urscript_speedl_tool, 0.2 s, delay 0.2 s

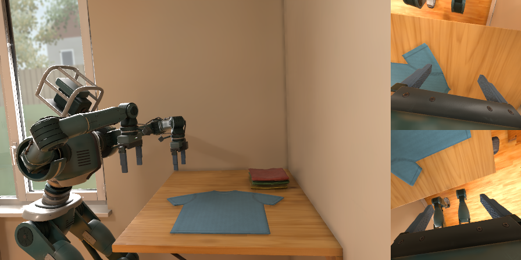R -255 239 1091, 0 100 0, -26 0 -97, 110. L -96 318 1405, 0 100 0, 26 0 97, 110. Base. Camera 451, -1 11 99, 100 6 0

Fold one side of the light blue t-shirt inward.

speedl(in_tool([0.000, 0.000, 0.000, 0.00, 0.00, 0.00]), a=5) # right
rq_move(0) # right
speedl(in_tool([0.000, 0.000, 0.000, 0.00, 0.00, 0.00]), a=5) # left
rq_move(0) # left
set_base([0.199, -0.133, 0.16])
